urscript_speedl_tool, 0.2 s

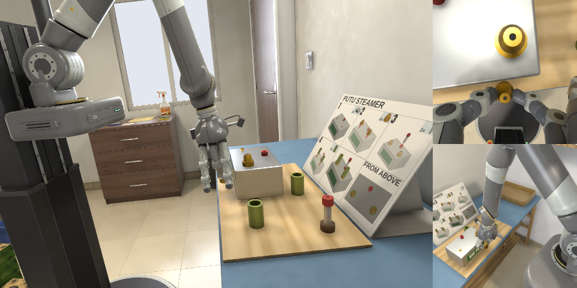R -8 293 739, 17 99 -3, -17 0 -99, 20, tips 0 -23 175, 30 108 170, 0 20 178, -30 112 167. Base. Camera 1179, -3 26 96, 99 11 0

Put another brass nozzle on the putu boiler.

speedl(in_tool([0.035, -0.018, -0.200, 0.12, 0.01, -0.64]), a=5)
rq_move(247)
set_thumb([0.000, 0.000, 0.000])
set_index([0.000, -0.004, 0.005])
set_middle([0.000, 0.000, 0.000])
set_ring([0.000, -0.024, 0.015])
set_base([0.000, 0.000, 0.00])
